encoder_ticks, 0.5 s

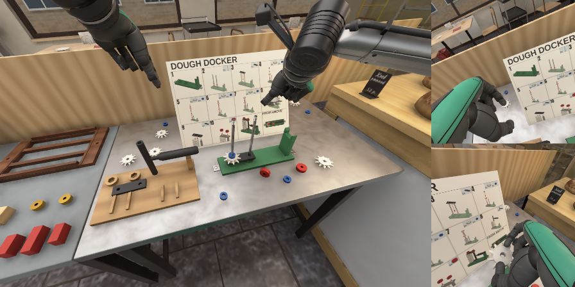R joints 116 39 -87 106 58 -86 115, 621 -78 196, 27 34 -90, 77 -63 -1, 18, tips 17 24 107, 17 68 108, 6 45 62, -10 42 56, -22 42 51. L joints 126 59 -79 115 75 -94 87, 548 203 281, 13 -23 -97, -87 -49 0, 17, tips 15 -25 124, 15 -70 126, 6 -43 74, -10 -40 66, -21 -39 59. Torso joints 134. Base. Head 8 28. Camera 211 13 411, 71 12 -69, 13 -99 -4
3371,2487,1057,3255,2705,1068,3362,18,17,24,107,17,68,108,6,45,62,-10,42,56,-22,42,51,3481,2725,1146,3353,2900,977,3033,17,15,-25,124,15,-70,126,6,-43,74,-10,-40,66,-21,-39,59,134,0,0,2048,2139,2363

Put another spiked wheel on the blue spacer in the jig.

3388,2380,1084,3328,2734,993,3449,2,17,29,105,18,61,105,6,45,62,-11,42,56,-21,42,51,3480,2725,1146,3354,2899,978,3034,17,15,-24,124,15,-69,126,6,-43,74,-10,-40,65,-21,-39,59,134,0,0,2048,2139,2363
